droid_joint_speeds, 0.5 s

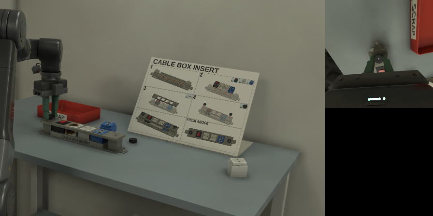R joints -72 32 65 0 83 -49, 291 489 919, 0 0 -100, 86 51 0, 24. Torso joints 263. Base. Camera 30 -1039 1352, 39 89 -24, 92 -39 8

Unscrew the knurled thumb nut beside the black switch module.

[0.00, 0.00, 0.01, 0.00, 0.00, -2.11, 1.00, 0.000, 0.000, 0.000, 0.000]
